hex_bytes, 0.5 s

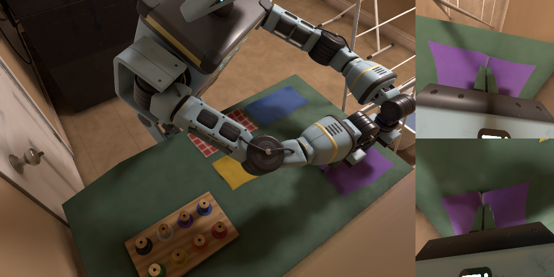R 434 812 472, 1 100 0, -53 0 85, 2. L 589 832 562, 0 100 -1, 51 -1 -86, 2. Base. Camera 1645, 0 81 58, 100 0 0

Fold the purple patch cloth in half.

88D7FB630800800800FEF7A77FC5C0800800800FE0800800800
